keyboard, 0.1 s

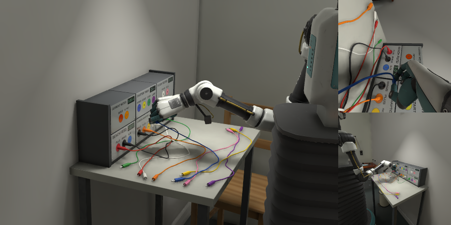R -45 512 1503, -60 64 48, -69 -11 -71, 1, tips 18 35 106, 19 57 108, 7 45 63, -10 43 56, -22 42 51. Base. Camera 621, 1 30 95, 100 -2 0

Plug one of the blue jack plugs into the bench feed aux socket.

> a9 f9 s15 q3 x1
